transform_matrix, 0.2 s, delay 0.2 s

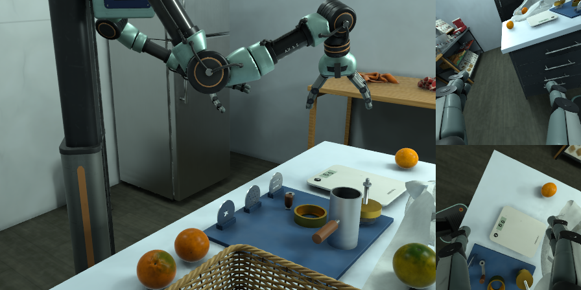R 569 -228 219, 22 29 -93, 92 -38 10, 126, tips 0 -75 146, 12 74 147, -12 74 147. L 393 302 113, 68 -59 -44, -73 -58 -36, 126, tips 0 75 145, 12 -74 147, -12 -74 147. Base. Camera 91 -1343 510, 14 94 -33, 99 -15 -1
right matrix: 0.321 0.920 0.224 0.569 0.878 -0.377 0.295 -0.228 0.356 0.102 -0.929 0.219; gripper: 0.126; thumb: 0.000 -0.075 0.146; index: 0.012 0.074 0.147; middle: -0.012 0.074 0.147
left matrix: 0.045 -0.732 0.680 0.393 -0.567 -0.579 -0.586 0.302 0.822 -0.360 -0.441 0.113; gripper: 0.126; thumb: 0.000 0.075 0.145; index: 0.012 -0.074 0.147; middle: -0.012 -0.074 0.147
base: 0.000 0.000 0.000

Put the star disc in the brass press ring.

right matrix: 0.330 0.918 0.221 0.560 0.877 -0.385 0.287 -0.236 0.349 0.099 -0.932 0.215; gripper: 0.112; thumb: 0.000 -0.063 0.146; index: 0.012 0.062 0.147; middle: -0.012 0.062 0.147
left matrix: 0.044 -0.732 0.680 0.393 -0.569 -0.578 -0.585 0.301 0.821 -0.361 -0.442 0.114
